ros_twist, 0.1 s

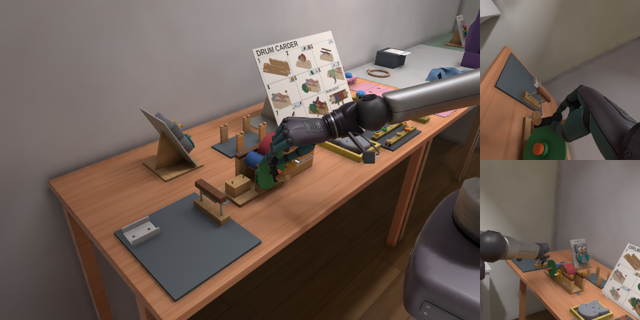R 500 -37 127, 60 21 -77, 32 82 48, 8, tips 16 30 124, 16 61 125, 7 45 63, -10 43 56, -22 41 51. Base. Camera 99 561 556, 55 -65 -52, -76 -65 0

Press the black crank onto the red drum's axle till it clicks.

twist: {linear: {x: -0.108, y: -0.153, z: -0.052}, angular: {x: -0.10, y: -0.64, z: -0.01}}
gripper: {position: 0.000}
thumb: {thumb_x: 0.000, thumb_y: 0.000, thumb_z: 0.000}
index: {index_x: 0.000, index_y: 0.000, index_z: 0.000}
middle: {middle_x: 0.000, middle_y: 0.000, middle_z: 0.000}
ring: {ring_x: 0.000, ring_y: 0.000, ring_z: 0.000}
little: {little_x: 0.000, little_y: 0.000, little_z: 0.000}
cmd_vel: {linear: {x: 0.000, y: 0.000}, angular: {z: 0.00}}
